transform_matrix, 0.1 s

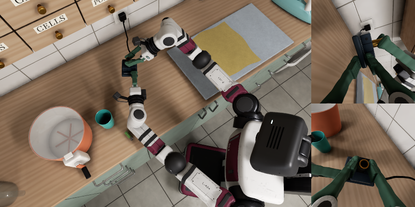R 609 -316 184, 75 28 -60, 26 -96 -13, 18. L 581 -273 132, 30 -95 -13, -1 -14 99, 11. Camera 391 148 960, 8 -35 -93, -98 -20 -1
right matrix: 0.609 0.257 0.751 0.609 0.053 -0.957 0.285 -0.316 0.792 -0.133 -0.596 0.184; gripper: 0.018
left matrix: 0.955 -0.014 0.297 0.581 0.292 -0.144 -0.946 -0.273 0.056 0.989 -0.134 0.132; gripper: 0.011

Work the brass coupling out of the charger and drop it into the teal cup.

right matrix: 0.602 0.258 0.756 0.608 0.087 -0.962 0.259 -0.313 0.794 -0.090 -0.601 0.190; gripper: 0.000
left matrix: 0.954 -0.020 0.298 0.580 0.293 -0.136 -0.946 -0.270 0.059 0.990 -0.124 0.135; gripper: 0.000
